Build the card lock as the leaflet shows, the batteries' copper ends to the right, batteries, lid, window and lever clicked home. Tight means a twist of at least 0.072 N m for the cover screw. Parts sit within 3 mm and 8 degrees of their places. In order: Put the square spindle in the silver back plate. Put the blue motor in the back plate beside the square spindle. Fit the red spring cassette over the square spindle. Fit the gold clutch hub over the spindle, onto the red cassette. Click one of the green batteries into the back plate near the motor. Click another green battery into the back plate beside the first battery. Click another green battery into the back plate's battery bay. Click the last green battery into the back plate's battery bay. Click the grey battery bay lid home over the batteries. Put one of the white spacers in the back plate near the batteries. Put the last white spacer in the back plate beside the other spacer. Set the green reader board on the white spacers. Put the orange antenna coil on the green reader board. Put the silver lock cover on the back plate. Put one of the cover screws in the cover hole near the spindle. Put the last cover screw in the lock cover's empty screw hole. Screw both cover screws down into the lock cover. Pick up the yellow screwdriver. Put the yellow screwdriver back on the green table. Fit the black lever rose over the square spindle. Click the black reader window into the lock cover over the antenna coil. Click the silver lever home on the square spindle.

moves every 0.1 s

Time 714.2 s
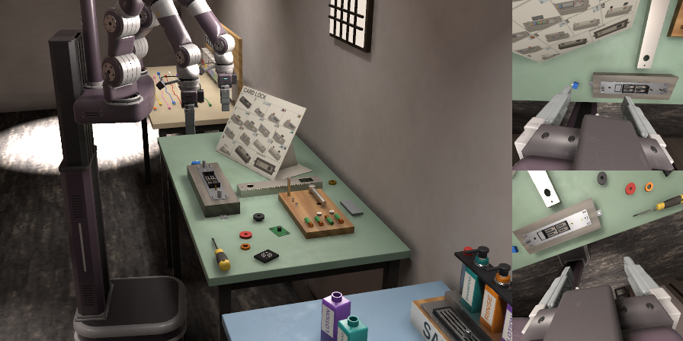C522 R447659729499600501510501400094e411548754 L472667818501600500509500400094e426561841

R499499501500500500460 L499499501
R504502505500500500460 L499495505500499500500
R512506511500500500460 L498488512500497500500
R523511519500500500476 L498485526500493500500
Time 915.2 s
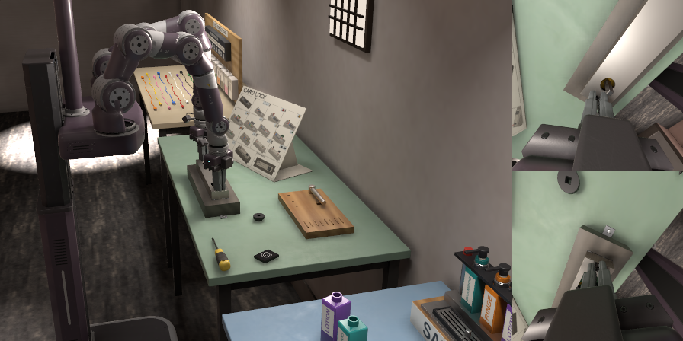C522 R468715737500600503428502431008e446593723 L451715807499600501416500445008e442588804

R497500500500560502500 L499499499499560499500
R497500500500560502500 L499499499499560500500
R497500500501559502500e502501501 L499499499500559500500
R498500500501559503500 L499499499500559499500
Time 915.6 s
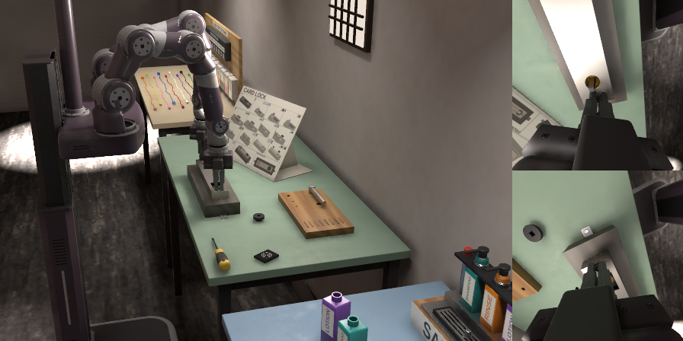C522 R468715737500600503401500511008e448592724 L451715807500600500405500530008e443588804

R498500500501560503500 L499499499499559499500
R498500500500552502507 L499499499499551500507
R498500500500511500500 L499499499500511500500
R499500500500467499500 L499499499500466500500
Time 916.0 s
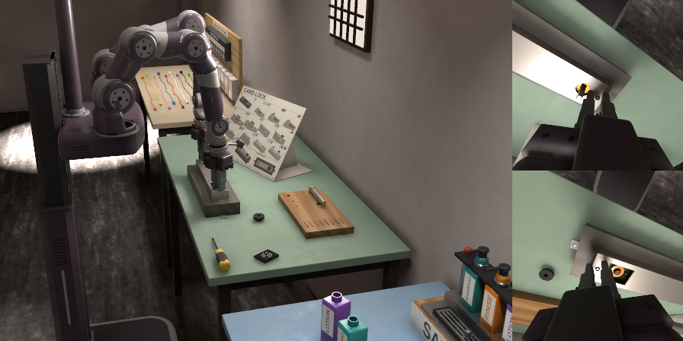C522 R468715738499600503424498565015e450592725 L452715807500600500438500578015e443588804

R499500500500444498500 L498499499500444500500
R499500500500439498500e494504496 L499499500501440500500
R500500500500439498500 L499500500501440500500
R500500499500440498500 L499500499500440500500
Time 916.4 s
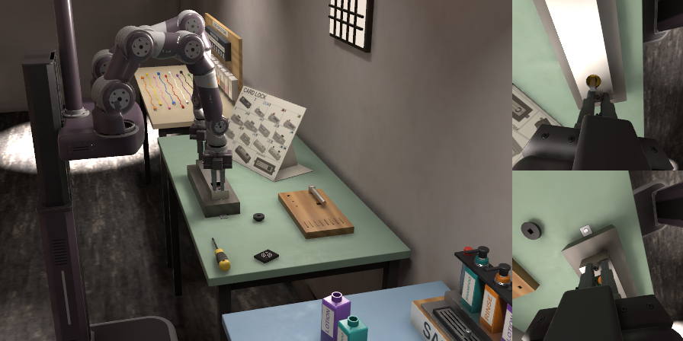C522 R467715738499600503401500486015e447593724 L452715807500600500400500505015e443588804

R500500499500440498500 L499499499500440500500
R500500499500440498500 L499500499500441500500
R500500499501440498500 L499500499501441500500
R500500499501440498500 L498499499501441500500
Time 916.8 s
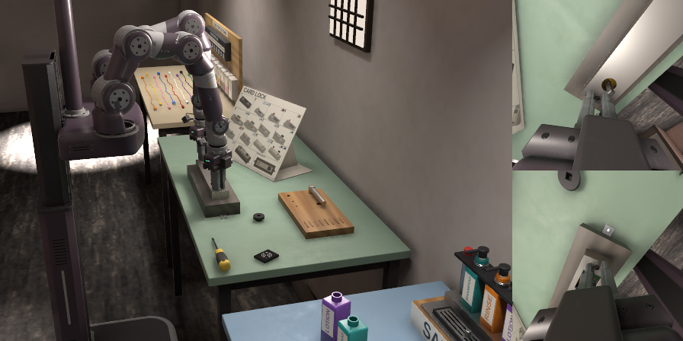C522 R467715738499600503447502415015e446593723 L452715807500600500433500426015e442588805

R500500499500440498500e495504496 L498499499500441500500
R500500499500440497500 L499500499500440500500
R500500499500440497500 L499500499500440501500
R499500499500440498500 L499499499500441500500
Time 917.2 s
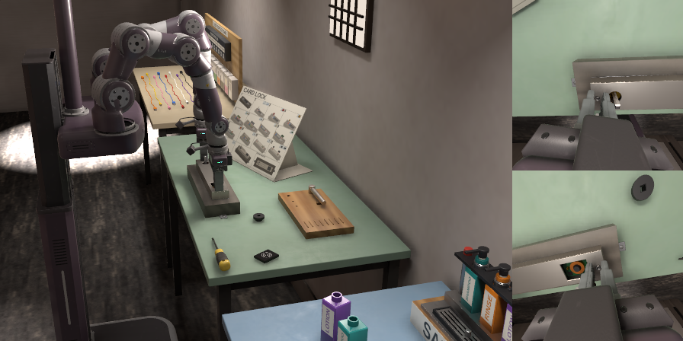C522 R467715738499600503532503405015e444594722 L452715807500600500515500401015e443588805

R501500499500440498500 L499499499501441500500
R500500499500440498500 L499499499500441500500
R500500499500440497500 L499499499500441500500
R500500500501440497500 L499499500500441500500
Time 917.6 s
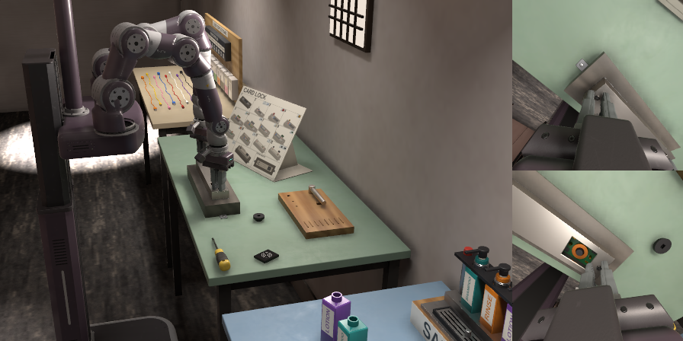C522 R467715737499600503593502464015e444594721 L451715807500600500585500448015e443588804

R500500500500440498500e495504497 L499499500500441500500
R499500499500440498500 L500499500501441500500
R499500499500439497500 L500499499501440500500
R500500499500440497500 L500499499500440500500
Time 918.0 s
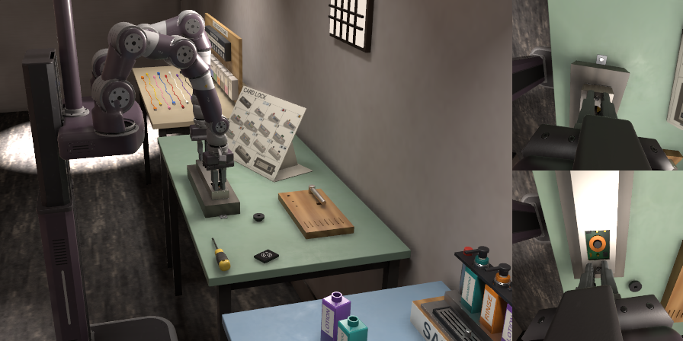C522 R467715738499600503587499549015e442595720 L451715807500600500594500533015e443588804

R500500499500440498500 L499499499500441500500
R500500499500440498500 L499499499501441500500
R499500499500440498500 L499500499501441500500
R500500499501444498500 L499500499500445500500
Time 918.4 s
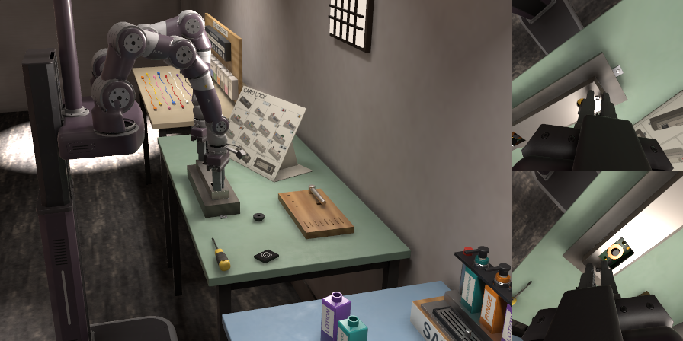C522 R467715738499600503518498598015e442596720 L451715807500600500535500594015e443588804

R500500499501464498500 L499499500500465500500
L499499499
hold
R500500499500500500500
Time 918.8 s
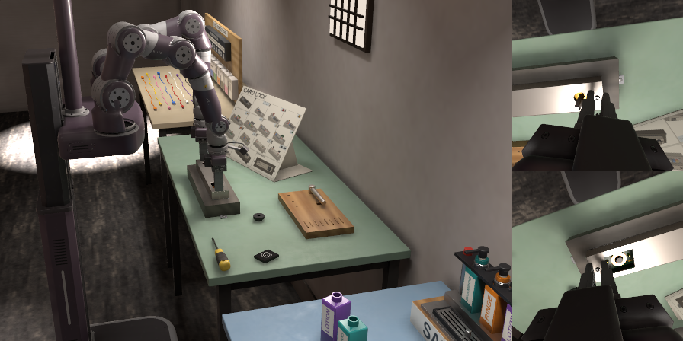C522 R468715738499600503486497599015e441596720 L452715807500600500504500600015e443588805

hold
L499499500500500500500
hold
hold
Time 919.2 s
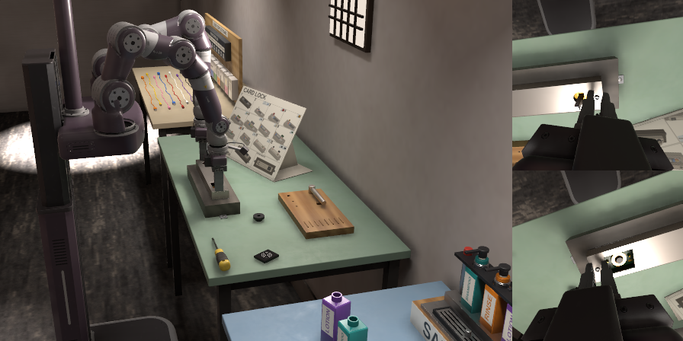C522 R468715738499600503485497599015e441596720 L452715807500600500504500600015e443588805

R499500499500525500492 L499500499500524500492
R499500499500549501500 L499500499500549500500
R499500500500559502500 L499499499500560500500
R499500499500560502500 L499499500500560499500
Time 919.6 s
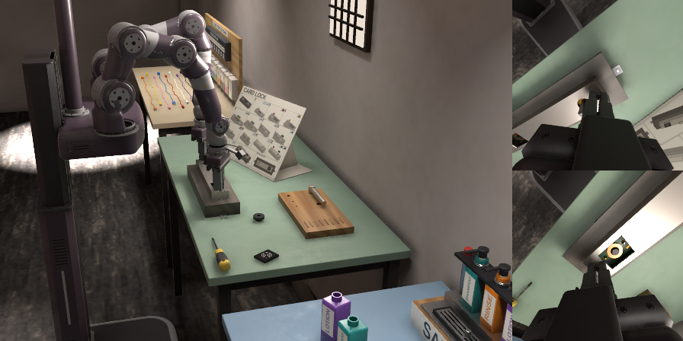C522 R468715738500600503530497595008e442595720 L452715807500600500548500588008e443588804

R499500499500561502500 L499499500500560499500
R499500499500560503500 L499499500500559500500
R499500499500560503500 L499499500500559500500
R498500498500560502500 L499499500500560500500
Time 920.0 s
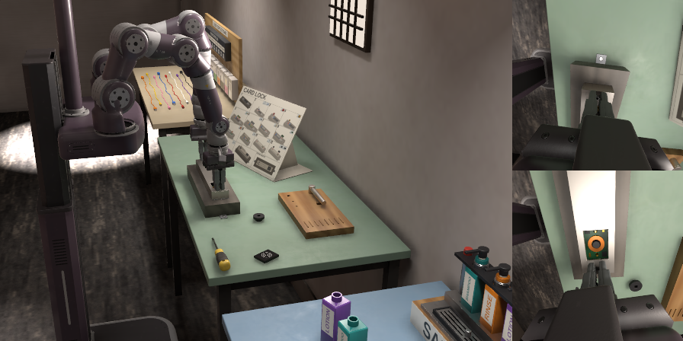C522 R468715738499600504596500527009e444594721 L451715807500600500600500508008e443588804

R498500498500560502500e501500500 L499499500500560500500
R498500498500560503500 L499499500500560499500
R498500498500560503500 L500499500499560499500e496501500
R497500499500560503500 L500499500499559499500
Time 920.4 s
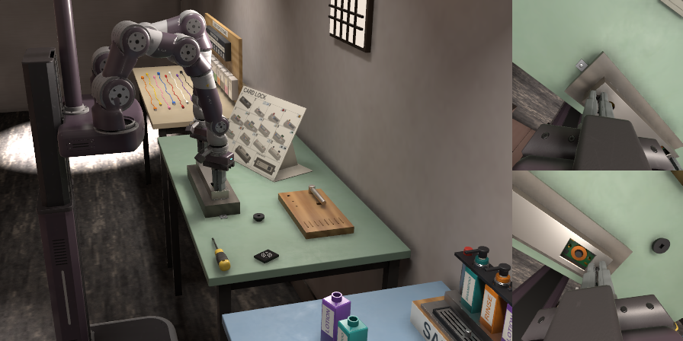C522 R468715738500600504588502452009e444594721 L451715807500600500577500436008e443588804

R497500499500560503500 L500499500500559499500
R497500499500560503500 L500499500500560499500
R497500499500559503500 L500499500500560500500
R497500499500560503500 L500499499500559500500
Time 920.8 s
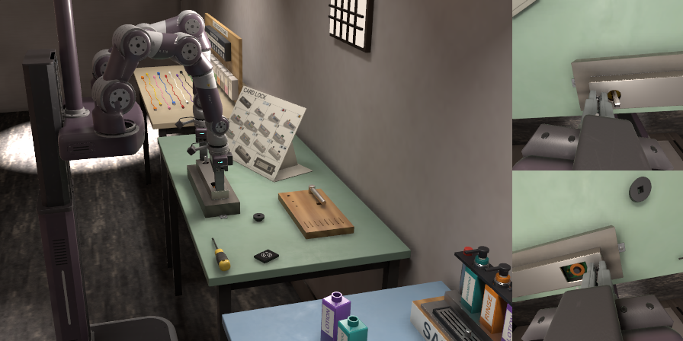C522 R468715738500600503508503400009e445593722 L451715807500600500488500401008e442588804

R497500499500560503500 L500499499500559500500
R497500500500560503500 L500499499499559499500
R497500500501560503500 L500499499499559499500
R497500500501560502500 L500499499499560499500
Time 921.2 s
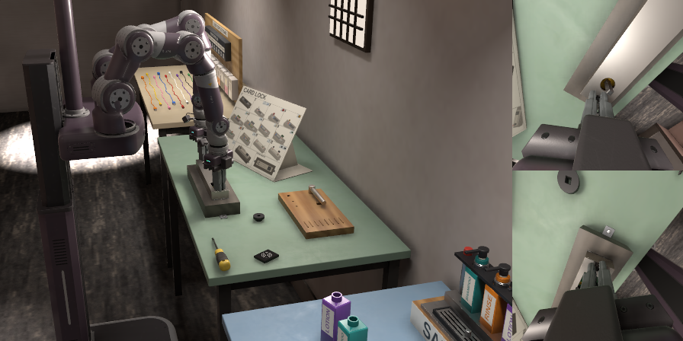C522 R468715737500600503436502423009e448592723 L451715807500600500423500436008e442588805

R497500500500560502500 L500499499500560500500
R497500500500559503500e503500502 L499499499500559500500
R497500500501560503500 L499499499499559499500
R498500500501560503500 L499499499499559499500
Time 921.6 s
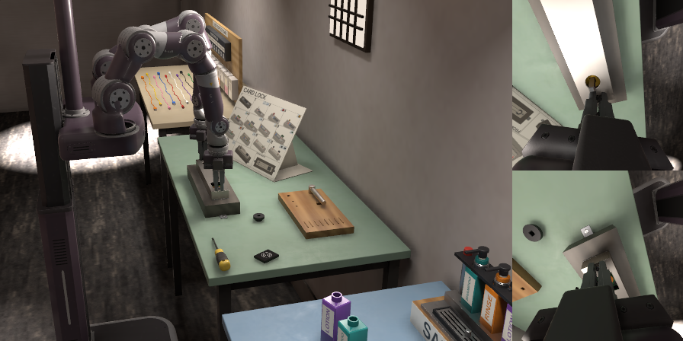C522 R468715737500600503400500500008e449592724 L451715807500600500402499519008e443588805

R498500500500560503500 L499499499499559499500
R498500500500552502507 L499499499500553500507
R498500500500511500500 L499499499500519500500
R498500500500467499500e495503498 L499499499500482500500
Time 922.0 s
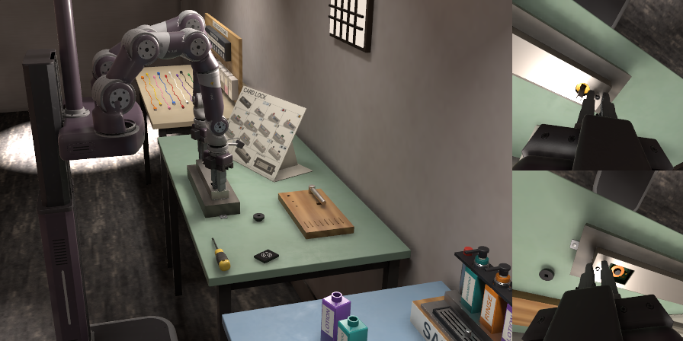C522 R468715738499600503428497569016e451591726 L452715807500600500444500583015e443588804

R499500500500445498500 L498499499500464500500
R500500500500441498500 L499500500500461500500
R500500500500440498500 L499500500500461500500
R500500499500441498500 L499500499501461500500
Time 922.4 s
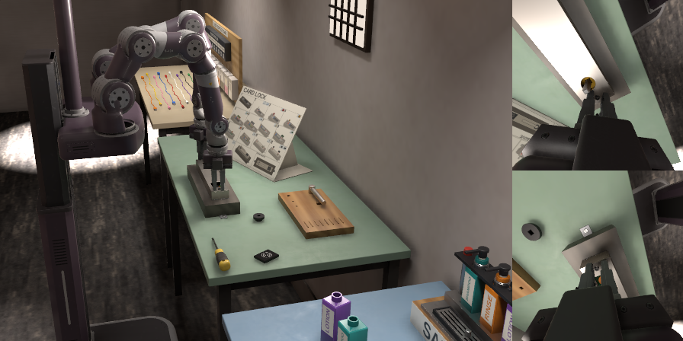C522 R468715738499600503401500488016e449592724 L451715807500600500408500539015e443588805

R499500499500441498500 L499499499501461500500
R500500499500440498500e494504496 L499499499501462500500
R500500499500440498500 L498499499500462500500
R500500499500449498492 L498499499500467500492
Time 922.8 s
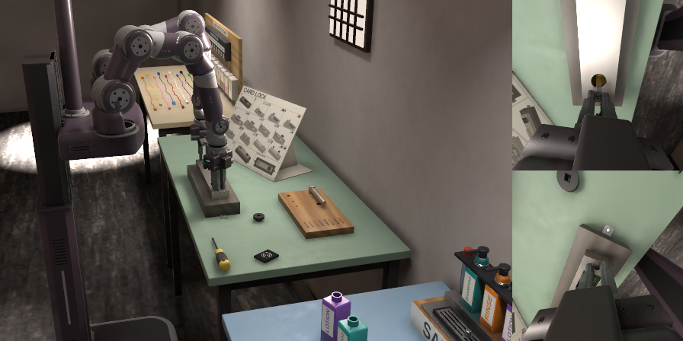C522 R467715738499600503445502416015e447593723 L452715807500600500401500483015e443588805

R500500499500489499500 L499500499500493500500
R500500499500533501500 L499500499500522500500
R500500499500555502500 L499500499500537500500
R499500498500560502497 L499500499500540500500
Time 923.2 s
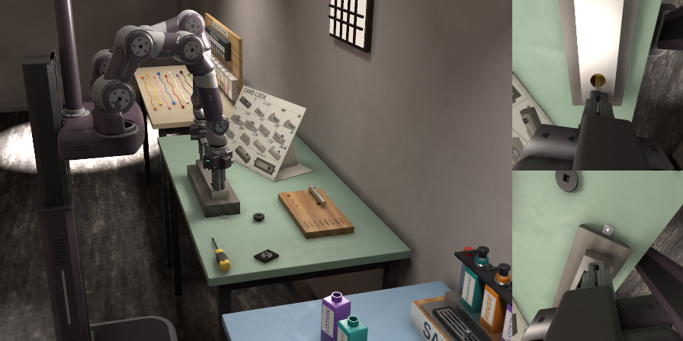C522 R468715738499600503427501431008e447593724 L451715807500600500400500499008e443588804

R499500498500560502505 L499500499500540500500
R499500498500560502500 L499500499500540500500
R498500498500560502500 L499500499500540500500
R498500497500560502500e503500502 L499500499500539499500
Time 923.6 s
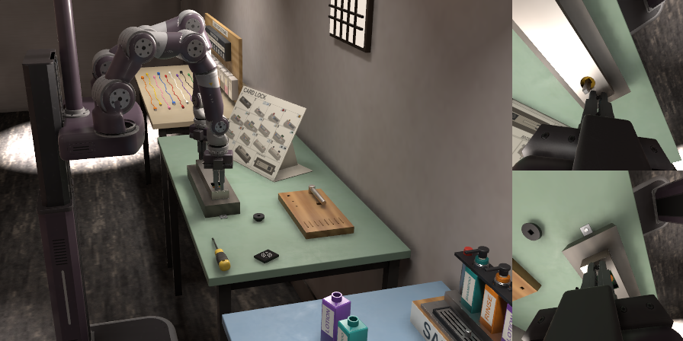C522 R468715738500600504401499511008e450592725 L452715807500600500416500553008e443588804

R497500497500561503500 L499500499499539499500
R497500498500557503500 L499500499500536500500
R497500498499536502500 L499500499500523500500
R496500498499514501500 L499500499500509500500
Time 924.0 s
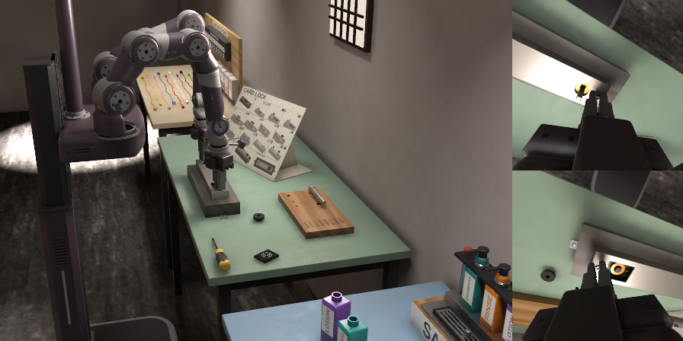C522 R468715738500600504433497575008e451591725 L452715807500600500450500586008e442588804

hold
hold
R499499499500500500500
hold
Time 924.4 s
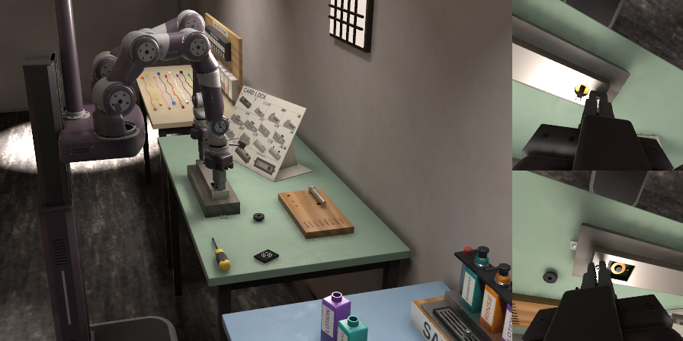C522 R468715738500600503435498576008e451591726 L452715807500600500451500587008e442588804

hold
hold
R499499499500500500510 L499500499500500500508
R499499499500500500508
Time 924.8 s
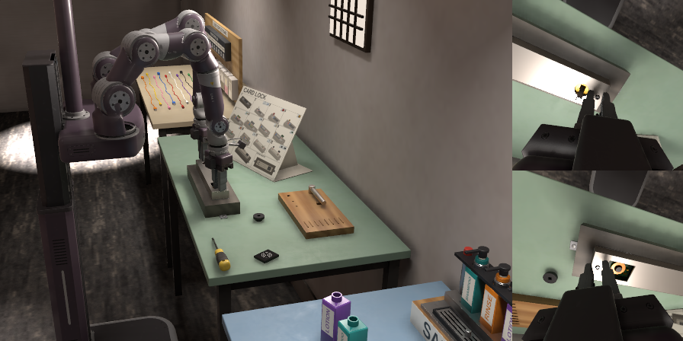C522 R468715738500600503435498576018e451591726 L452715807500600500451500587015e442588804

hold
hold
hold
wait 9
R499496498 L498495500
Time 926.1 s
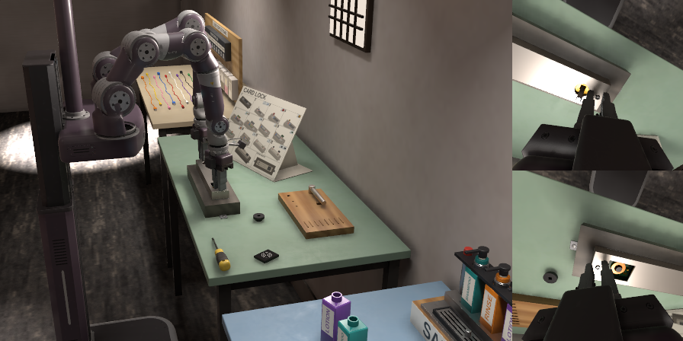C522 R468715738500600503435498576016e451591726 L452715807500600500451500587016e442588804

R498488495500499501500 L498485500
R499484485500496501500 L499476499500494500500
R505487466500489500500e502490474 L499475499500479500500e485479495
R510495449499483499530e505497462 L499478498500464501500e484483492
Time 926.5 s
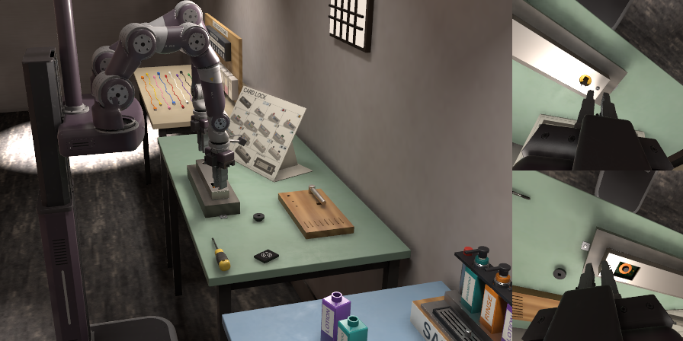C522 R470710728499600503427497568017e452586720 L452706808502600501436501577016e441580804

R512500439499479499500e507501457 L499482497499454502500e482488494
R512501436498475500500 L501478495498443502500
R509502435498473500500 L502474490497435500500
R505503435498472499500 L504480490497444499500
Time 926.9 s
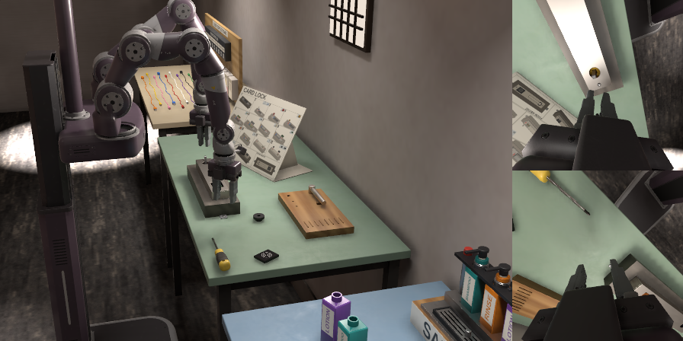C522 R475711705499600502410498543046e455587701 L452701807500600501404500528016e435575802

R500504434498471499500 L503490495499464500500
R497504435498472499500 L503495498500480501500
R495504435498473499500
R492506437498475499500 L499499500500498500500
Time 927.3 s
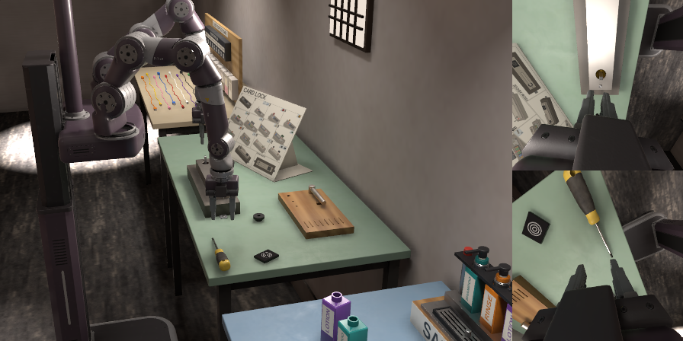C522 R474713675499600502400499499046e455589681 L454698805500600500400500492016e434574800

R491508442498478499500
R492511452498483499500
R494513468499488500500
R496511482499493500500
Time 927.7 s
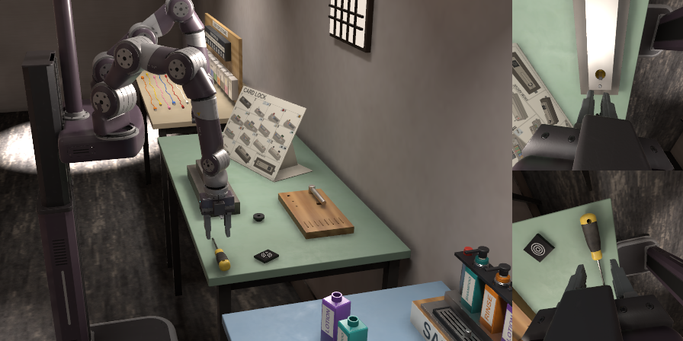C522 R472718658500600501403500476046e453594667 L454698805500600500400500492016e434573800

R498506493
hold
hold
hold
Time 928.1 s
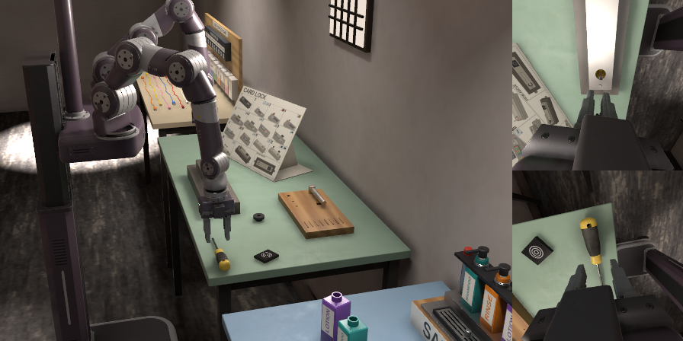C522 R471719657500600500403500475046e453595665 L454698805500600500400500492016e434574800

hold
hold
R499499501 L499500501
L499500502
R499499501
